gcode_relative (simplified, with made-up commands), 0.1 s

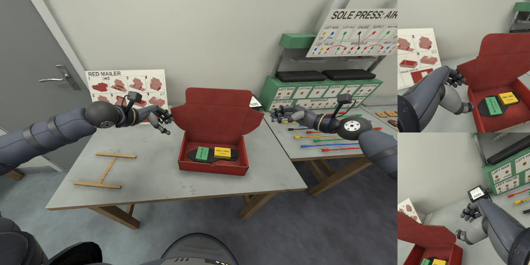R 595 -265 193, 14 90 -42, 99 -16 -3, 32, tips 15 24 124, 21 70 126, 4 70 126, -13 71 122, -27 73 109. L 505 166 187, 8 -63 -77, -100 -9 -4, 55, tips 15 -11 125, 21 -82 126, 4 -80 126, -12 -81 122, -27 -82 109. Base. Head 6 46. Camera 130 8 545, 69 7 -72, 10 -99 0

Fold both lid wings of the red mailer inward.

T1 G91 G1 X0.0 Y0.0 Z0.0 A0.0 B0.0 C0.0 S31.5
T2 G91 G1 X7.0 Y8.5 Z2.3 A-3.2 B-0.1 C0.9 S47.7
T2 M100 (thumb) 0.0 -1.9 0.0
T2 M100 (index) 0.0 1.3 0.0
T2 M100 (middle) 0.0 1.4 0.0
T2 M100 (ring) 0.0 1.4 0.0
T2 M100 (little) 0.0 1.2 -0.2
